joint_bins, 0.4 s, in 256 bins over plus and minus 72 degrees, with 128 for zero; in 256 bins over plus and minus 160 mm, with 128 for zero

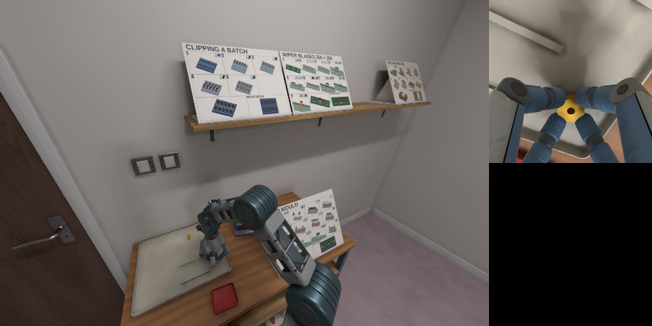R joints 59 -83 39 97 0 44 134, 526 24 837, 0 -1 -100, -36 -93 1, 23, tips 0 -21 156, 21 0 156, 0 21 156, -20 0 157. Torso joints 586. Base. Camera 22 122 1589, 80 -40 -45, -45 -89 0

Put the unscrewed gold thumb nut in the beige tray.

127 129 131 128 128 125 129 35 128 120 131 141 128 134 128 142 134 115 128 134 128 128 128 128
